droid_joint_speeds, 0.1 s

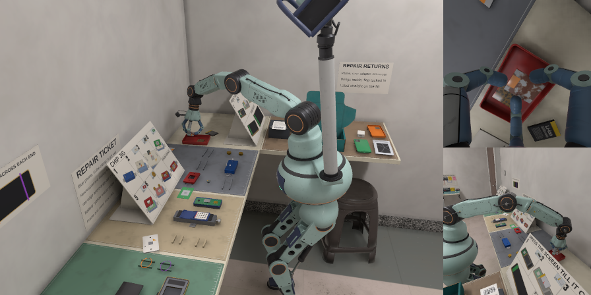R joints 46 63 47 21 64 47, 495 -460 47, 17 15 -97, -19 -96 -18, 38, tips 0 -24 131, 26 13 132, -26 13 132. Torso joints 270. Base. Camera 349 1400 897, -1 -89 -45, -100 3 -3

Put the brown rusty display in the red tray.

[0.01, 0.13, -0.05, 0.02, -0.07, -0.05, 0.84, 0.000, 0.000, 0.000, 0.000, 0.000, 0.000, 0.000, 0.000, 0.000, 0.000, 0.000, 0.000, 0.00]
